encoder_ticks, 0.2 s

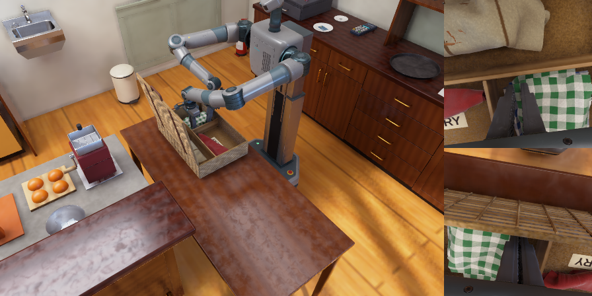R joints 89 23 -119 126 60 -71 110, 470 -82 46, 19 0 -98, 0 100 0, 3. L joints 86 2 -109 81 -90 71 80, 582 -82 47, -3 0 -100, 1 -100 0, 11. Torso joints 789. Base. Camera 1289 1270 1403, -39 -58 -71, -82 57 -1
3061,2314,698,3481,2731,1238,3303,3,3023,2074,809,2972,1027,2853,2955,11,789,0,0,2048

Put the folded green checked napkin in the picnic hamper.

3056,2310,697,3476,2727,1238,3304,0,3021,2076,807,2973,1025,2851,2954,5,789,0,0,2048
